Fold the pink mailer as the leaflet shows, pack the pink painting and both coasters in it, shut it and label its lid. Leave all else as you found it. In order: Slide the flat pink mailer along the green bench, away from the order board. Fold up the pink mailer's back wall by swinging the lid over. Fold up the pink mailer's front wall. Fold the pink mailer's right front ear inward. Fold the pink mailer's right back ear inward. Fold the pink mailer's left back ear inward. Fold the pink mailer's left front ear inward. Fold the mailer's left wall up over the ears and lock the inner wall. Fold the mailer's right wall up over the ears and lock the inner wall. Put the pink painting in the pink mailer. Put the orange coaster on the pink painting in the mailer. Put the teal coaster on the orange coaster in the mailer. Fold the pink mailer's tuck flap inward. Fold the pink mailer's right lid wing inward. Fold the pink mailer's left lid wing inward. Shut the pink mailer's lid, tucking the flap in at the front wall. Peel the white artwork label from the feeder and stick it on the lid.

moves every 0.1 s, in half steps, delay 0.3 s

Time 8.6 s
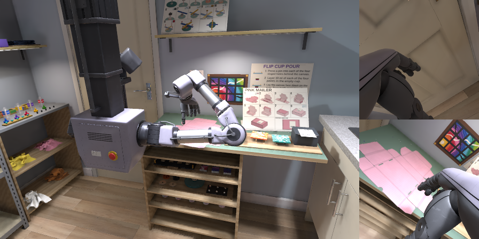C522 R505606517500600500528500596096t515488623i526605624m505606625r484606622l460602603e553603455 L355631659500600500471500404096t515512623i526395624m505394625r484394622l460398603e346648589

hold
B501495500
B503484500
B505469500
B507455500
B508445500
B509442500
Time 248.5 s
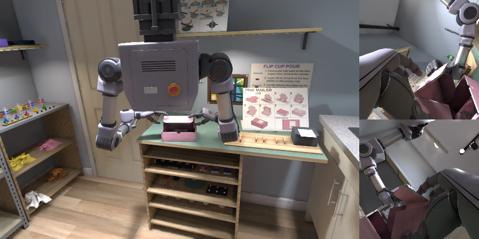C522 R516629570411540522455417468045t513506624i524588625m505544573r489540565l473538558e555619496 L467625571577555531437574525052t515499625i525409626m505457574r489460566l473463560e407620488

L505498521471502520500
L504498523471502520500
L503500520473502520500
L502506517480502521500
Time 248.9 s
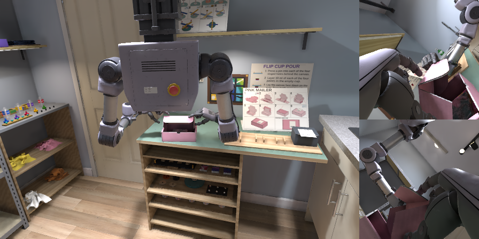C522 R515629570411540522455417468045t513506624i524588625m505543573r489540565l473538558e555619495 L468625575569571515427568511051t515499625i525409626m505457574r489460566l473463560e407620497

L500514512486502522500
L501520507495502522500
L501520503498500520500
L499512502500500512500
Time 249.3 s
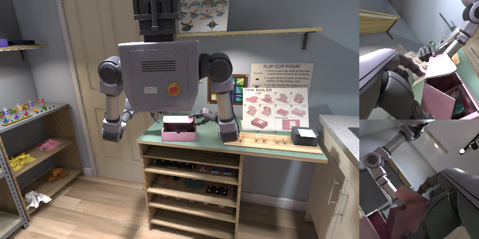C522 R516629570411540522455417468045t513506624i524588625m505544573r489540565l473538558e555619495 L468626579557582501418557501051t515499625i525409626m505457574r489460566l473463560e409618507

Li500501500
L500504500
Li500503500
R499498497501506498500 Li500504500
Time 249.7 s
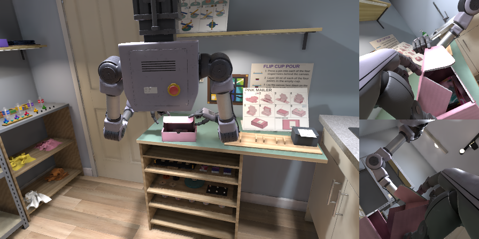C522 R515629570411540522455417468045t513505624i524588625m505544573r489540565l473538558e555619495 L468629580548588499412548501052t515499625i525406626m505457574r489460566l473463560e410618509

R502492488503518495500t502499500i500500501l500499501
R505484478507530492500t501497500i500503500
R506482476508534493500t501497500i500504500m500500501r500500501 Li500504501
R505480478505534491500 L499504497
R501476482499530490500 L498506495
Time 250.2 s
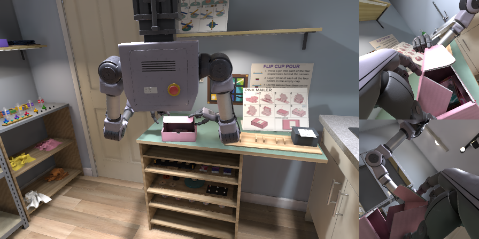C522 R516628569413541528451418470046t514504624i524587625m505544573r489540565l473538559e556620491 L468629580548588499412548501052t515499625i525407625m505457574r489460566l473463560e410618510

R495472488491524491500 L499508493501500503500
R491470495482518490500 L499508493500500504500
R488464500476516489500 L499508493500500504500
R485462503472514489500 L498510492500500504500i500504500
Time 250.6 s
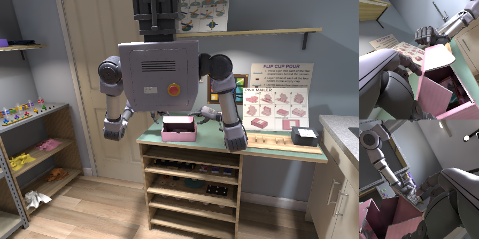C522 R517624565426547548439423481051t515502624i525591625m505543574r489540566l473537559e559620473 L468630579548588499412548501052t515499625i525408626m505457574r489460566l473463560e410618509

R482462504469514490500 L498510492500500504500
R482460504468516492500 L499510493502500505500
R482462504467518493500 L499510493i500505500
R480464503469518494500 L499510493500500504500
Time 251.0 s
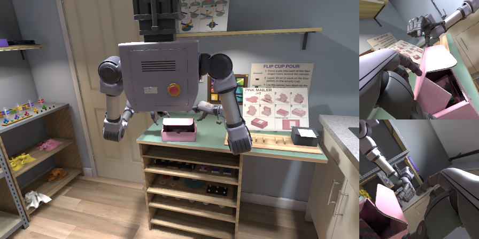C522 R515617565436560548432427501051t515502624i525591625m505543574r489540566l473537559e562619468 L467631578545589499411545501052t515499625i525408626m505457574r489460566l473463560e410618508

R480466503469520494500 L499508493
R480470503468520496500
R481478501470522497500 L499504497i500504501
R481484501471524498500
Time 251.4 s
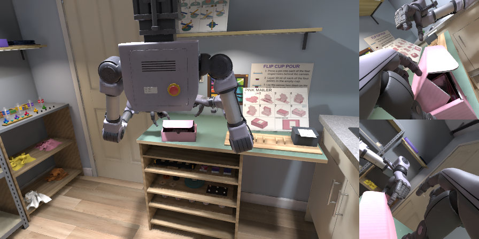C522 R511610565446574539429435527051t515502624i525591625m505543574r489540566l473537559e564619470 L467633576543590500410543501051t515499625i525408625m505457574r489460566l473463560e410618506

R482492499470524500500
R484498500470524500500
R487506500470524500500
R487518500471524498500
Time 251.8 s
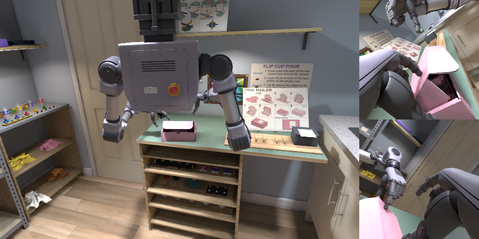C522 R508605565454584530434446552051t515502624i525591625m505543574r489540566l473537559e562619475 L467633576542591499409542501051t515499624i525409626m505457574r489460566l473463560e409619506

R487530500472520496500
R486546497472518494500 Li500503500
R489562496469514490500
R489582496469510485500 Li500502500
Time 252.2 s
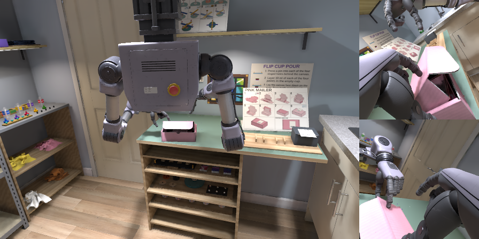C522 R505607565459589519445460573051t515502624i525591625m505543574r489540566l473537559e555621478 L467633576542591499409542501051t515499624i524409626m505457574r489460566l473463560e409619506

R492578498474506486500
R495546497
hold
hold
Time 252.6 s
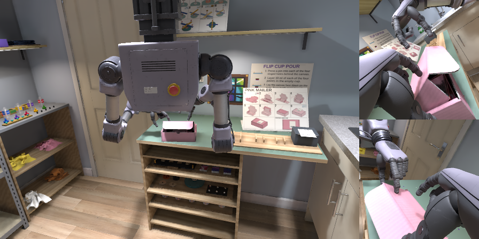C522 R502620564467594503452481586051t515502624i525591625m505543574r489540566l473537559e542623477 L467633576542591499409542501051t515499624i524409626m505457574r489460566l473463560e409619506

R500500500
R498502499498498499500 Lt500498500i500504500
R496508498498492499500 L500500500t499494500i499507500
R494512499498486499500 Lt499491500i499510500
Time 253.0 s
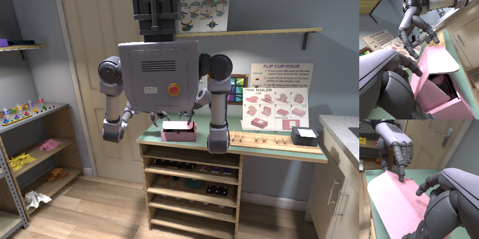C522 R502626564470595497452488587051t515502624i525591625m505543574r489540566l473537559e539623476 L467633576542591499409542501051t515499624i524409626m505457574r489460566l473463560e409619506

R494514499498484499500 Lt500489500i499512500
R492512498498484499500 L500500504500502496500t500490500i499512500
R493512496499486497500 L501496519500502484500t500490500i499512500
R493510496498488499500 L509492534498504478500t500492500i499512500
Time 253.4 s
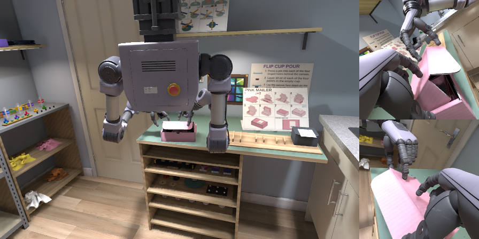C522 R501628563471596494446489584051t515502624i525591625m505543574r489540566l473537559e538623477 L467633576542591499409542501041t515492625i524414626m505457574r489460566l473463560e410619506

R496506498498492499500 L524488543494508485500t500493500i499504500
L543488551489514499500t500498500i499504500
L555490557484518512500t500498500
L565492560482518520500i500503499
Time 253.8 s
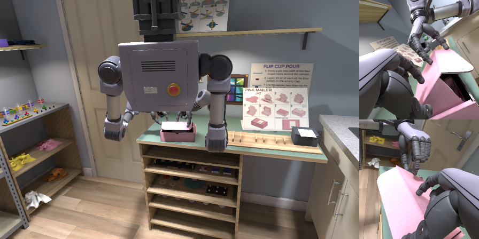C522 R500630562473596490438490578051t515502624i525592625m505543574r489540566l473537559e537623479 L469632581552585497415552502023t515480625i523429626m505457574r489460566l473463560e411618509

R500502500 L567500557485516519500t500491498i499509498m500500498r500500498l500499498
L567514552490512515500t500498500i500500501m500499500r500499500l500499500
L568532551495508509500t500496499i500502500m500500499l500500499
Ri500499501 L566546543t500502501i500496501m500500501r500500501l500500501
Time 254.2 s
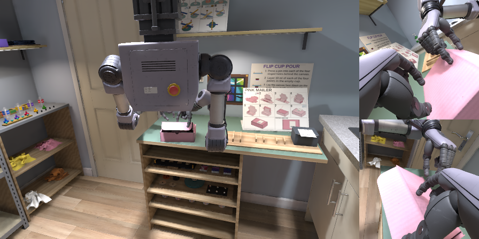C522 R500630563473596490438491578051t515502624i525592625m505543574r489540566l473537559e537623480 L481630592543588481411545508018t515477625i522432625m505457574r489460566l473463560e424612529

L556554531499500502500
L548558517
L535560503502498501500t500501500i500499500
L523552492
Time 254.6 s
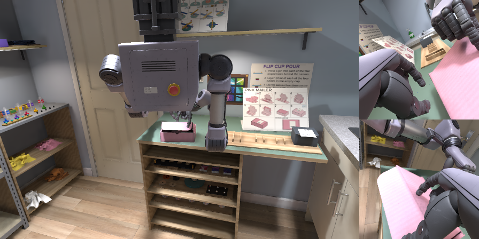C522 R500630562473596490438491578051t515502624i525591626m505543574r489540566l473537559e537623479 L495638602537589475409541511014t515474624i522433626m505456574r489460566l473462559e435600544

L510530494
hold
Ri500500499 L497500501
hold
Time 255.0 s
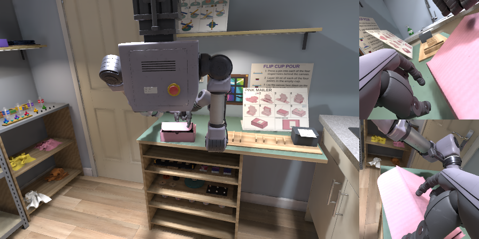C522 R500630562473596490438491578051t515502624i525591626m505543574r489540566l473537559e537623479 L502649602537589474409540510016t515476624i522432626m505456574r489460566l473462560e440594549

hold
L498500495
L495502488
L493504483500502500500
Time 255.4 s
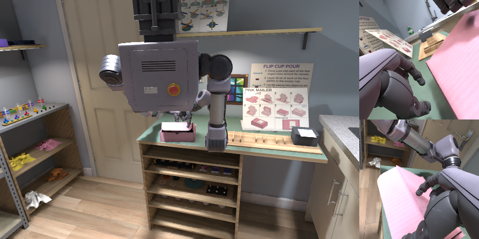C522 R500630562473596490438491578051t515502624i525591625m505543574r489540566l473537559e537623479 L502649602537590475409540510017t515476624i522432626m505456574r489460566l473462560e440594549

R499500502 L494502485
R494496506508494507500 L494502485
R491494509513486514500 L494502485
R493498510515482518500
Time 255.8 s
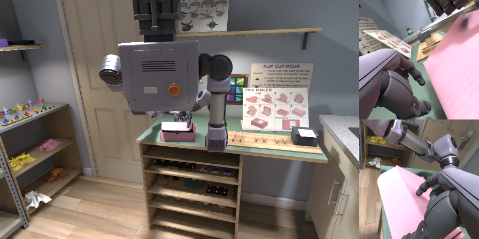C522 R500630562473596490438491578051t515502624i525592625m505543574r489540566l473537559e537623479 L501650600537590475409540511017t515476624i522432626m505456574r489460566l473462560e440597546

R496502511515478519500
R499506511513476518500
R500510512512474516500t499503501 L501500498500502500500
R498514508510474515500t498503501
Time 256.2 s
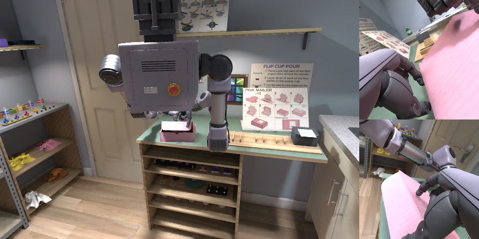C522 R498630564465593495432478570053t516499624i525591625m505543574r489540566l473537559e539623480 L500650597537590475409540511017t515476624i522432626m505456574r489460566l473462560e439601543

R498520504507474513500t497504501 Li500499500
R497526496505480507500 L498500499
R497526494502486501500t496505500
R494524490498494492500
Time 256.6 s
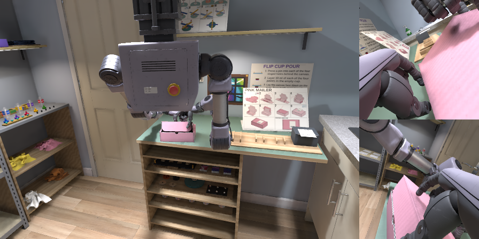C522 R497631566455589495423465554054t517499624i525591625m505543574r489540566l473537559e543622483 L500650597536590475409540512016t515476624i522432626m505456574r489460566l473462560e439600543

R494522490494500485500t495505500 Li500497500
R495514493494500490500t495504500
Ri500499501 Li500496501
hold
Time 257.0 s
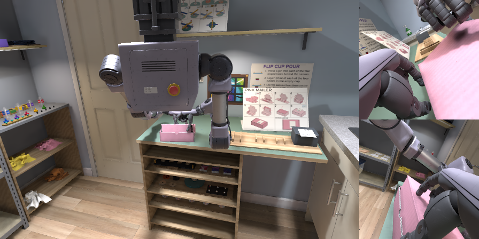C522 R497636564457590491419466548051t516501624i525591625m505543574r489540566l473537559e542622484 L500650598536590475409540512016t515476624i522433625m505456574r489460566l473462560e439600543

R498504499 Li500495501
R499504497498502495500t497500500i500499501
R499502490499514493500t497498500i500501501
R500502484500528491500t497497500 Li500495501
R501502478501534489500t499497500i500501500 Li500496501
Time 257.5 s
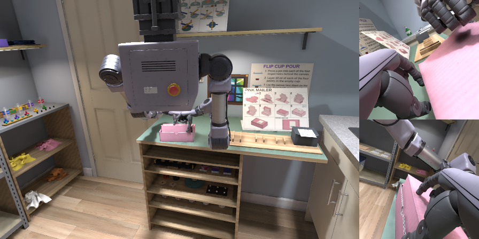C522 R497637564459590490419468549051t515502625i525593626m505543574r489540566l473537559e541622484 L499650598536590475409540512016t515476624i522433625m505456574r489460566l473462560e439600543

R503502479501536489500t502498500 Li500500501
R502508480499526493500t503499500i500498500 Li500501500
R502516480500516496500 Li500503499
R500524488i500496500
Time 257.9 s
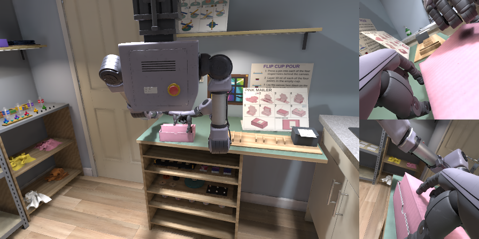C522 R497637561462592498427471562055t512499625i525596626m505543574r489540566l473537559e540623474 L500650597536590475409540512018t515476624i523429626m505456574r489460566l473462560e439600543

R498530495
R498528499i499496500
R501524498
R501520498
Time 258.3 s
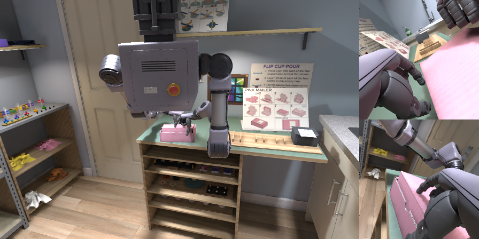C522 R497640558465593503435473571056t515499625i525596626m505543574r489540566l473537559e538622465 L500650597536590475409540512017t515476624i522431625m505456574r489460566l473462560e439600543

R500516500
Ri500497501
hold
hold
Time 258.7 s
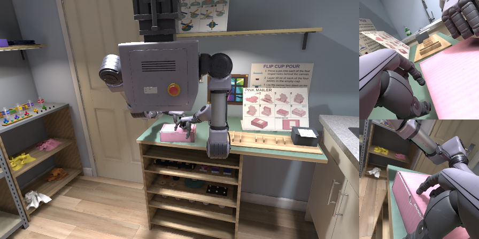C522 R497645558465594503435473571056t515499625i525595625m505543574r489540566l473537559e537622464 L500650597536590475409540512017t515476624i522432625m505456574r489460566l473462560e439600543

hold
R500484500 L501490514
R503468499 L500478530
R506454497i500500499 L487456532
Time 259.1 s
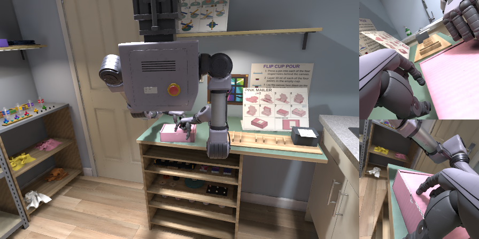C522 R497646558465594503435473571055t515499625i525594626m505543574r489540566l473537559e537622463 L500650597536590475409540512017t515476624i522432625m505456574r489460566l473462560e439600543

R508452489i500502500 L473442520
R516448475i500502500 L464432508
R523444470 L462428507
R519464478 L476454503
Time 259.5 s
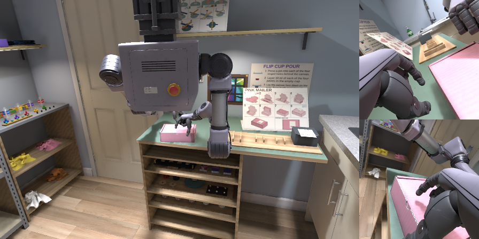C522 R498639557465594503435473571054t515499625i525592626m505543574r489540566l473537559e538622464 L498643602536590475409540512017t515476624i522432625m505456574r489460566l473462560e439596547

hold
hold
L500500500
hold
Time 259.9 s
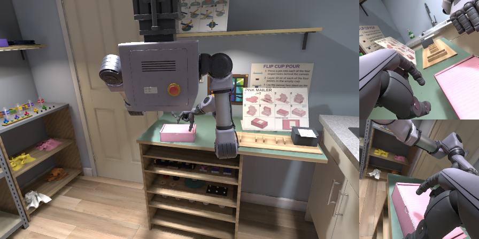C522 R502630552465594503435473571055t515499625i525594626m505543574r489540566l473537559e546621463 L492632604536590475409540512017t515476624i522432625m505456574r489460566l473462560e435598546

hold
Ri500501500
Rt500497500i500504500m500501511
Rt500493500i501507500m500510532
Rt500491499i501508499m500539546
Rt500493498i501507498m500559536
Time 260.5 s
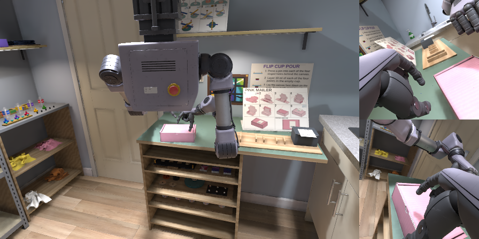C522 R501630552465594503435473571056t515498625i525595626m505543575r489540566l473537559e546621463 L492632603536590475409540512017t515476624i522432625m505456574r489460566l473462560e435598546

Rm500543517
Rm500524501
Rm500510499
hold
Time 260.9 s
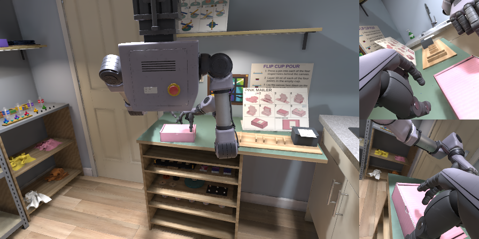C522 R501630552465594503435473571094t515488623i526603625m505590625r489540566l473537559e546621463 L492632604536590475409540512017t515476624i522432625m505456574r489460566l473462560e435598546

R503500499t500505501i500501500m500498500 L498500499
R531504506508504502500t500509501i500497500m500492500 L485496485502498501500
R568512514519510508500t500511501i499493500m500489500 L469490469504494502500
R591516518525512509500t500511501i499491500m500489501 L462488457504494502500
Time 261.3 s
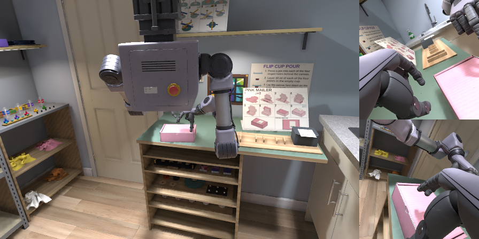C522 R501630552465594503435473571096t515489623i526603625m505605625r489540566l473537559e546621463 L492632603536590475409540512017t515476624i522432625m505456574r489460566l473462560e435598546

R594516519525514509500t500511500i499490499m500489500 L459488455504494500500
R591514520525516509500t500511500i499490500m500489500 L458486456503494499500
R593514521524518506500t500511500i499490500m500489500 L456488455502492501500
R593512521523520504500t500511500i499490500m500490500 L460488456504492502500
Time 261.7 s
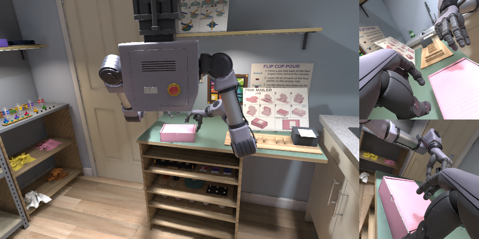C522 R515632556461590517441461571076t515502624i525594625m505592625r489540566l473537559e563617458 L485630597536591479408539510017t515476624i522432625m505456574r489460566l473462560e431605539

R591508520523520504500t500511500i499490500m500490500 L462486457504494502500
R595506518522522505500t500510500i499490500m500490500 L461486454504494502500
R594506519520522504500t500503500m500495500 L461486454502494501500
R594506519520524502500t500502500i500495500m500496500 L459486455502494501500
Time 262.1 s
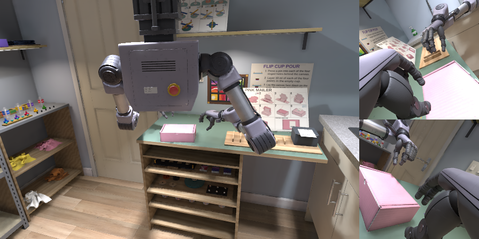C522 R535634561460584537452446570049t515516624i524581625m505578625r489540566l473537559e579608451 L476627588537592484408538505017t515476624i522432625m505456574r489460566l473462560e424612528

R590504519520524502500i500499500m500499500 L461486458504494502500
R561504513513516500500t501509498i500496499m500495498r500500498l500500499 L475490470
R525504504t500501500i500498500m500499500r500499500l500500501 L492496486500498500500
Rt500503500i500498500m500498500r500499500l500501500
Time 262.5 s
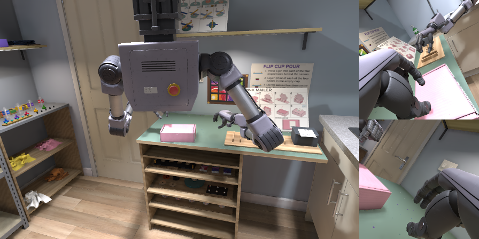C522 R555634566464576555465435567034t515522624i523572625m505570625r489540566l473537559e584603447 L468623578536592488407537502017t515476624i522432625m505456574r489460566l473462560e414616518

Rt501509498i500495499m500496499r500500498l500501498
Rt500499500i500500501m500501500r500501500l500501500
Ri500501501l500499501
L499500502
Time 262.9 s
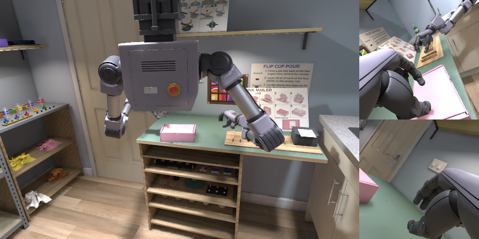C522 R561634567467574559468432566027t515526624i522569625m505568625r489539566l473538559e584603446 L466623575536593489407536500017t515476624i522432625m505456574r489460566l473462560e410616514

R497498501
L499500502
hold
hold
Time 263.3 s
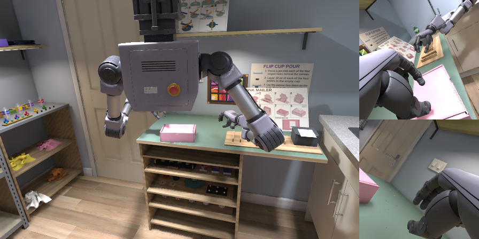C522 R561634567467574559468432566029t515525624i522569626m505569625r489540566l473537560e584603446 L466623576536593489407536501017t515476624i522432625m505456574r489460566l473462560e410616514

hold
B499498493
B496492479
B493486461
B490480447
B488477436
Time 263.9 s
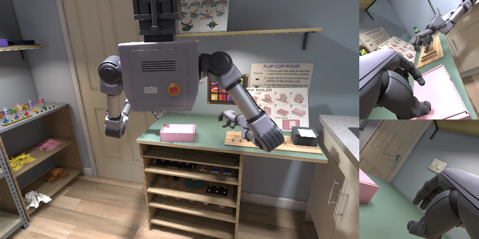C522 R561634567468573560468432566029t515525624i522569626m505569625r489540566l473537560e584603445 L466623576536593489407536501017t515476624i522432625m505456574r489460566l473462560e410616515

B487475433
B488476434
B489478439
B491482450
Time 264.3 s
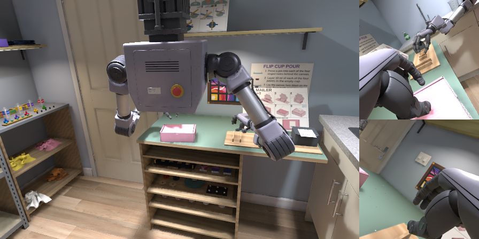C522 R582634549477574564478432570029t515525624i522569626m505569625r489540566l473537560e587603426 L489623572534593484408536515017t515476624i522432625m505456574r489460566l473462560e425616520

B494487465
B497493481
hold
hold
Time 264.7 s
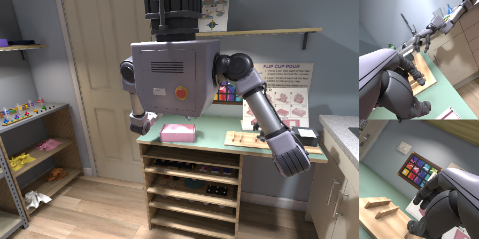C522 R603634524488574567491432573029t515525624i522569626m505569625r489540566l473537560e585603401 L516623563530593478412536531017t515476624i522432625m505456574r489460566l473462560e443616523

hold
hold
R507500499 L496500498
R539506499509504500500 L476496489503498499500
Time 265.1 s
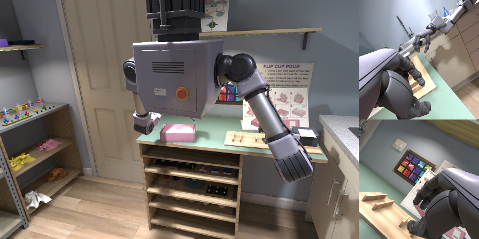C522 R606634519491573567494432573029t515525624i522569626m505569625r489540566l473537560e585603397 L521623561530593477413536534017t515476624i522432625m505456574r489460566l473462560e447616524

R574512497516510500500 L457490479504494497500
R590516494522514498500 L445488475504492497500
R592514493522516498500 L445488475504492497500
R593514492522516498500 L448488474504492497500
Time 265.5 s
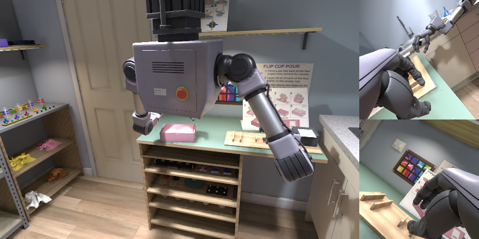C522 R609634519491572569495431572029t515525624i522569626m505569625r489540566l473537560e585603398 L519622560530593478413536534017t515476624i522432625m505456574r489460566l473462560e444616523

R595512488523518496500 L446488473505492498500
R596510486523520495500 L445488472505494498500
R592510486523520495500 L446486473503494499500
R593510484525522496500 L446486473503494499500
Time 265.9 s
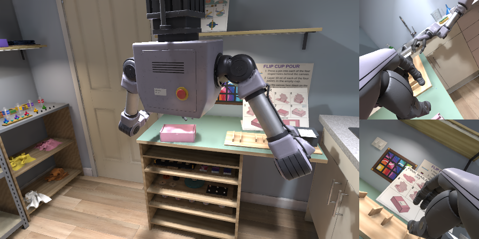C522 R629637518499560580501420560029t515525624i522569626m505569625r489540566l473537560e588605403 L507620555533593483412537530017t515476624i522432625m505456574r489460566l473462560e426614518

R594508483525524496500 L446486473504492500500
R593508480525524496500 L447484471504494502500
R586506481523524496500 L454484472504496502500
R553502490513516498500 L473492483502496501500
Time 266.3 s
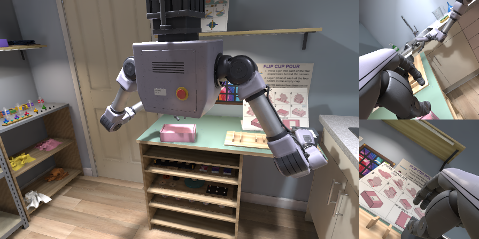C522 R649638515512545588505411545029t515525624i522569626m505569625r489540566l473537560e591608412 L496617549534593488411536526017t515476624i522432625m505456574r489460566l473462560e404604514

hold
R505500498 L500500500
hold
hold
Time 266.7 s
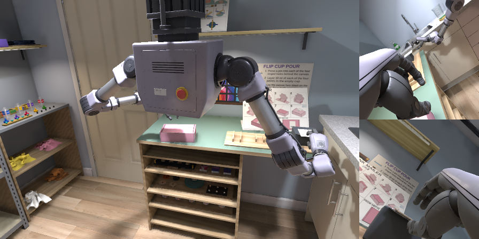C522 R666639512526531591509405530029t515525624i522569626m505569625r489540566l473537560e594610424 L486614544533594492409534524017t515476624i522432625m505456574r489460566l473462560e383581515

hold
hold
hold
R502502501
